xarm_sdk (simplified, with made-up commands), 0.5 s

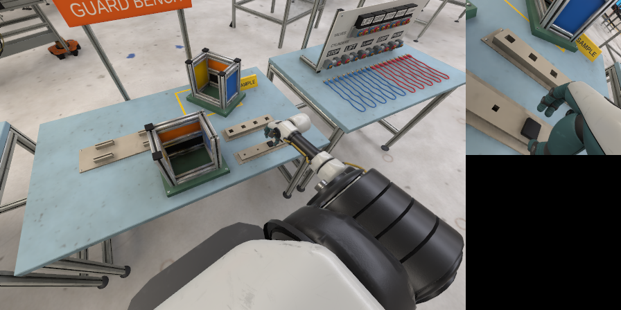R 425 -538 56, 0 0 -100, 99 -17 0, 44, tips 15 17 124, 24 76 125, 6 76 125, -10 40 66, -22 39 59. Base. Head -35 55. Camera 49 -47 766, 47 -33 -82, -57 -82 0
arm.set_servo_cartesian([424.9, -538.2, 55.9, -179.9, 0.0, 80.4])
arm.set_gripper_position(387)
arm.move_thumb(14.6, 17.1, 124.5)
arm.move_index(23.8, 76.0, 125.3)
arm.move_middle(6.1, 75.7, 124.8)
arm.move_ring(-9.8, 40.0, 65.7)
arm.move_little(-21.5, 39.2, 59.1)
base.move(0.0, 0.0, 0.0)
head.move(-34.9, 54.9)

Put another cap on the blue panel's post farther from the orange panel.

arm.set_servo_cartesian([424.2, -539.2, 42.5, -179.9, 0.0, 80.4])
arm.set_gripper_position(385)
arm.move_index(23.8, 76.1, 125.0)
arm.move_middle(6.1, 76.4, 124.8)
arm.move_ring(-9.8, 40.4, 65.6)
arm.move_little(-21.4, 39.3, 59.1)
base.move(0.0, -0.1, 0.0)
